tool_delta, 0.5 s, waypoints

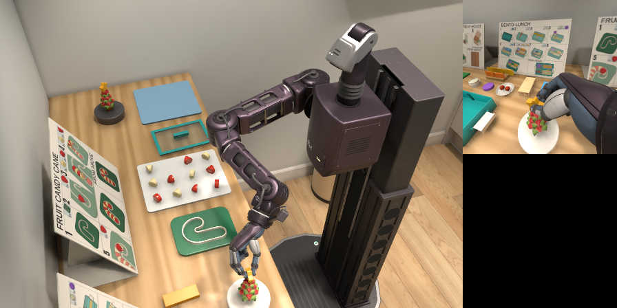R 41 968 583, 18 74 -65, -96 0 -26, 5, tips 14 31 104, 17 48 105, 4 48 104, -9 36 47, -19 35 43. Base. Camera 1968, 0 70 71, 100 0 0

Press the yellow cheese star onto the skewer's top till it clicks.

R487500512500499500495t502530484i500482492m500486493r500500500l500500499 B500500500
